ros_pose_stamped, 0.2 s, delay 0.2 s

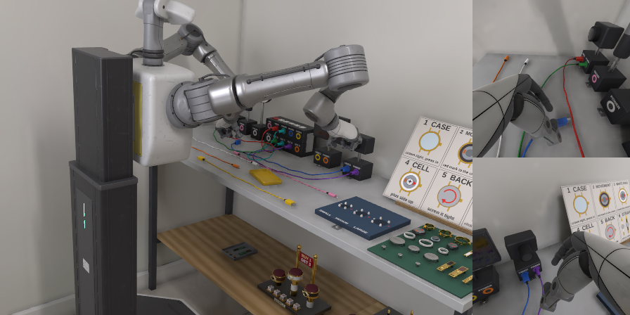R 646 -279 146, 40 42 -81, 72 -70 0, 22, tips 15 24 122, 17 77 124, 7 47 80, -11 44 71. L 614 278 36, 59 3 -81, 23 -96 14, 7, tips 17 -34 122, 18 -67 123, 7 -47 80, -11 -44 71. Base. Camera -718 -1358 655, 60 73 -32, 78 -62 6
right_pose: {position: {x: 0.6459, y: -0.2795, z: 0.1459}, orientation: {x: -0.878, y: -0.369, z: -0.281, w: 0.120}}
right_gripper: {position: 0.0222}
right_thumb: {thumb_x: 0.0153, thumb_y: 0.0238, thumb_z: 0.1221}
right_index: {index_x: 0.0170, index_y: 0.0772, index_z: 0.1236}
right_middle: {middle_x: 0.0071, middle_y: 0.0472, middle_z: 0.0800}
right_ring: {ring_x: -0.0108, ring_y: 0.0437, ring_z: 0.0711}
left_pose: {position: {x: 0.6140, y: 0.2778, z: 0.0362}, orientation: {x: 0.941, y: 0.133, z: 0.309, w: 0.028}}
left_gripper: {position: 0.0070}
left_thumb: {thumb_x: 0.0170, thumb_y: -0.0338, thumb_z: 0.1218}
left_index: {index_x: 0.0184, index_y: -0.0671, index_z: 0.1234}
left_middle: {middle_x: 0.0068, middle_y: -0.0469, middle_z: 0.0798}
left_ring: {ring_x: -0.0106, ring_y: -0.0435, ring_z: 0.0712}
base: {forward: 0.0000, left: 0.0000, turn_left: 0.000}

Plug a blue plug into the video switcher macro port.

right_pose: {position: {x: 0.6459, y: -0.2796, z: 0.1459}, orientation: {x: -0.878, y: -0.369, z: -0.281, w: 0.120}}
right_gripper: {position: 0.0218}
right_thumb: {thumb_x: 0.0154, thumb_y: 0.0237, thumb_z: 0.1221}
right_middle: {middle_x: 0.0071, middle_y: 0.0469, middle_z: 0.0795}
right_ring: {ring_x: -0.0108, ring_y: 0.0438, ring_z: 0.0712}
left_pose: {position: {x: 0.6258, y: 0.2844, z: 0.0318}, orientation: {x: 0.938, y: 0.141, z: 0.312, w: 0.060}}
left_gripper: {position: 0.0069}
left_thumb: {thumb_x: 0.0169, thumb_y: -0.0335, thumb_z: 0.1228}
left_index: {index_x: 0.0184, index_y: -0.0668, index_z: 0.1240}
left_middle: {middle_x: 0.0068, middle_y: -0.0473, middle_z: 0.0798}
left_ring: {ring_x: -0.0106, ring_y: -0.0435, ring_z: 0.0718}
base: {forward: 0.0000, left: 0.0001, turn_left: 0.000}
